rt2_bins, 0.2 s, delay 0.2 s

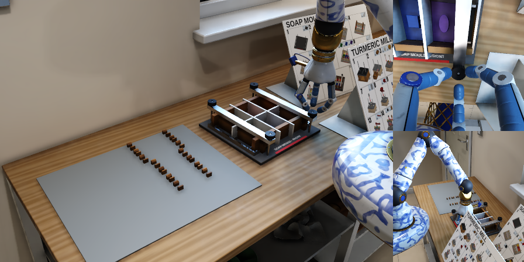R 394 -134 102, 0 -1 -100, -55 -84 0, 26, tips 0 -21 144, 19 10 145, -18 11 145. Base. Camera -46 839 662, 57 -62 -54, -73 -68 1

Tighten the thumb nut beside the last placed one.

0 142 126 128 127 129 202 194 128 127 128 129 129 128 127 128 128 128 128 128
